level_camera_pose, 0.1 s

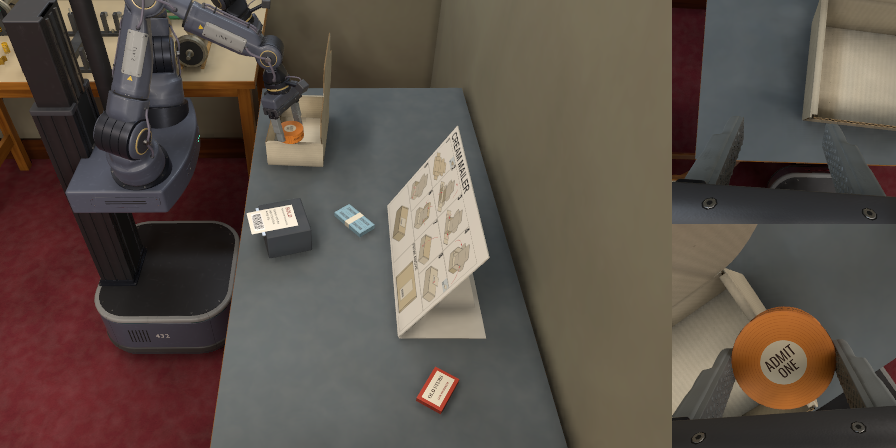R -125 959 1337, 17 98 -9, -53 2 -85, 71. L -205 909 1633, 47 88 -2, -3 0 -100, 60. Base. Camera 1873, 0 70 71, 100 0 0
R469740584517598491447502415071 L449727658547588498497500400060 B500500500

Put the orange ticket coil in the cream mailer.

R471741598516598491446501416068
